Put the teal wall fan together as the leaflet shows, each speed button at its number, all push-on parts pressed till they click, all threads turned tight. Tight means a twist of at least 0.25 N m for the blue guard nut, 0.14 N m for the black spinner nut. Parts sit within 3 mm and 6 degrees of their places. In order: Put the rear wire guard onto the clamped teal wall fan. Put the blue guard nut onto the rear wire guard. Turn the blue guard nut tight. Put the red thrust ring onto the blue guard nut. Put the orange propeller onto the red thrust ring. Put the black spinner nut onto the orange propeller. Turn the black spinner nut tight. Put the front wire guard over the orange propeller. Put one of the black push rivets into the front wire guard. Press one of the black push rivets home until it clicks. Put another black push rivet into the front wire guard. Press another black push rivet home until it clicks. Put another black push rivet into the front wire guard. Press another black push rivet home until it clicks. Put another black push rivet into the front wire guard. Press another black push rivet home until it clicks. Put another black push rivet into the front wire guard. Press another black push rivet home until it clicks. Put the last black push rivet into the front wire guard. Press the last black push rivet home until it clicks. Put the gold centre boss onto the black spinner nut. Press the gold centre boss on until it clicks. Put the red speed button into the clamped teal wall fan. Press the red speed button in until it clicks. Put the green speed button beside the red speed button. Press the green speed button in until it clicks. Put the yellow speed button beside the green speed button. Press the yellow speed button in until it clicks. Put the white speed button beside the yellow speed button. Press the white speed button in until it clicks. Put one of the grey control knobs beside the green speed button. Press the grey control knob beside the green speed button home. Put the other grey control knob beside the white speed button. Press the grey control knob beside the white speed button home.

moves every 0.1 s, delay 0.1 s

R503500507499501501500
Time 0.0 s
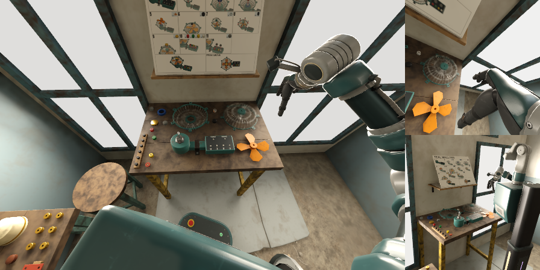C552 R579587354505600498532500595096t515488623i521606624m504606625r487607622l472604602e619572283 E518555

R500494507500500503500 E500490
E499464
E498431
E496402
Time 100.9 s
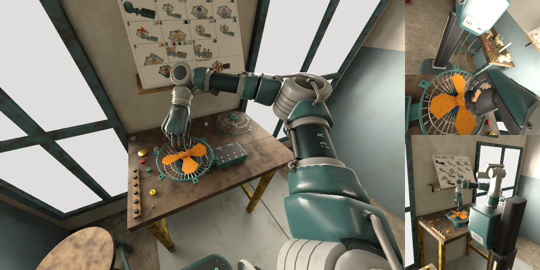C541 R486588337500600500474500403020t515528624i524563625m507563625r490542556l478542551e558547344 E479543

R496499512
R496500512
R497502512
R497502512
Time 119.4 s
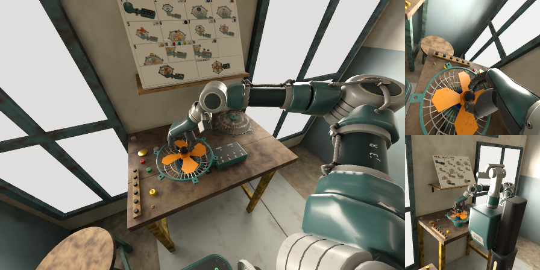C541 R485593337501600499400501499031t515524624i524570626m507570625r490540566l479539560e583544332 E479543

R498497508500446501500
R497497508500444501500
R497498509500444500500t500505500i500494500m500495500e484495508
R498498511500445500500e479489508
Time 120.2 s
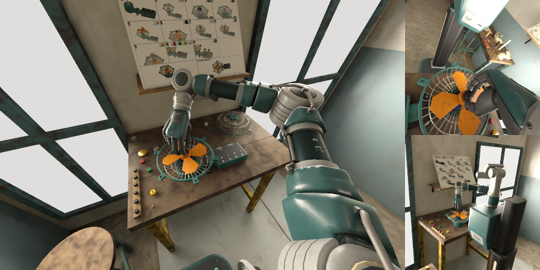C541 R485593337500600499473499404024t515526625i524566626m506564626r490540566l479539560e558554345 E479543

Rt500508498i499494498m500498498r500500499l500501499
Rt501513497i499493498m500495498r500500497l501500497
Rt501513497i499492498m500494498l501500497
R497499511500515500500r500500497l501501497
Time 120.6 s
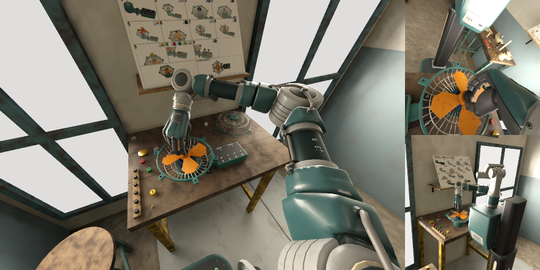C541 R485593337501600499473500404021t515528624i524564625m506564625r490540564l479539558e558554345 E479543

R498499510500536500500r500500497l501500497
R498499509500552500500r500500497l500500498e570485469
R498499507500558500500r500500497l500500498e571484464
R497499505499558501500e568482460
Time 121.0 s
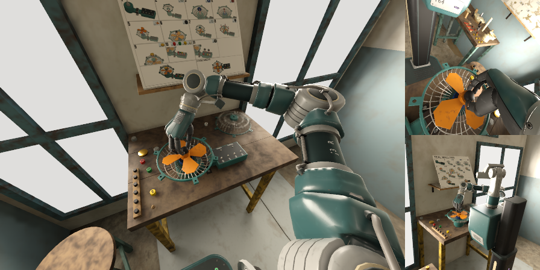C541 R485593337502600500424502435021t513528624i524564625m507564625r490540560l479540554e572552340 E479543

R498501503499557501500t504512497m499493498r500501498l500501498e561482459
R498501502499554501500e552478460
R497501502500550501500
R497501502500547501500t505512497r499501499l500501499
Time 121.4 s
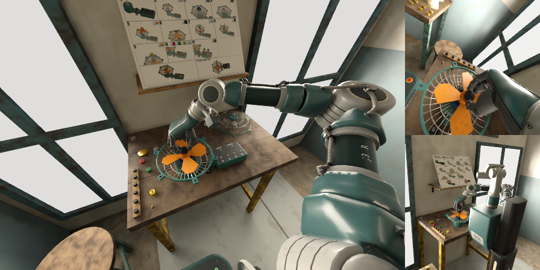C541 R485593338502600499400502495021t513528624i524564625m506564625r491541558l479540552e582548334 E479543

R497501502499545501500
R497501502499545501500
R497501502499545500500m500495498r500501499l500501499e507472486
R497501502500547500500
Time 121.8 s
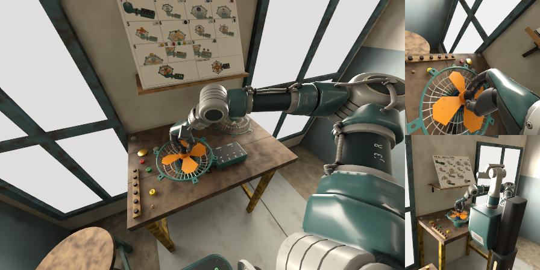C541 R485593338500600499417501555020t515528624i524564625m506563625r490541557l478541552e584543331 E479543

R497500501500548500500e483463496
R496500502500552500500
R496501502499556500500e457457502
R496500502500558500500e450457501
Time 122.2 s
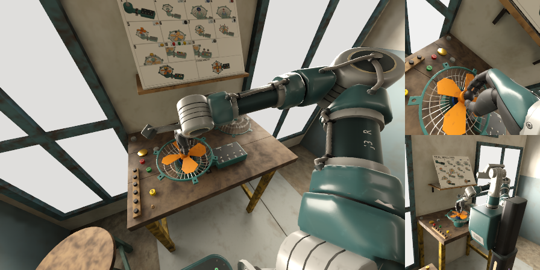C541 R485593338500600499470501595021t515528624i524564625m506563625r490542556l478542551e572533335 E479543

R496500502500558500500e449461498
R496501501500558499500e450461493
R496501501499557499500t502512497i499495498m500497499r500501500e454455483
R496500501499541499500t501505499i499498500m500499500e471458479
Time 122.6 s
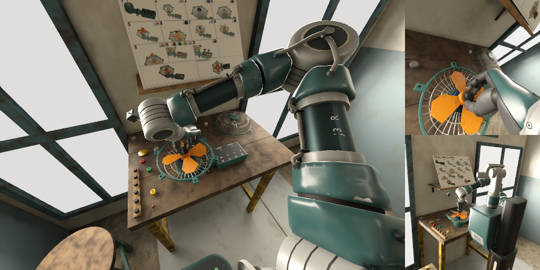C541 R486593338499600500556501583021t515527624i524563625m506562624r490542556l478542551e544522338 E479543

R496500501500518500500t501500500i500501500m500501500r500499500
R496501501499487500500t501499500i500502500m500501500r500499500
R495501502499462500500t501499500i500502500m500502500
R495500501499447500500t500499500i500503500m500503500e556489483
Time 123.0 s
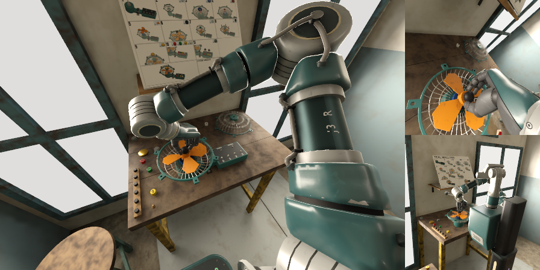C541 R486593338500600500549500587026t516524625i524565625m506563625r490542556l478542551e546520337 E479543

R495500500499443501500t499498500i500504500m500504500e566495480
R494500499499442501500i500503500e572503478
R493500499499442501500e575512475
R493499499499444501500t500501500i500502500m500502500r500498502l500499501e571517472
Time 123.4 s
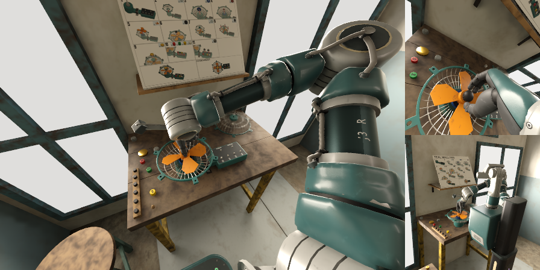C541 R486593338501600500482501598031t515522625i524568625m506567625r490542556l478542551e562524335 E479543

R494498500499446501500t500502500r500499506l501498505e564519470
R494498500499450501500m501502501l500498503e555517471
R494498501499453501500r500500504l501498505e545514473
R495498501499456501500r500500502l500499504
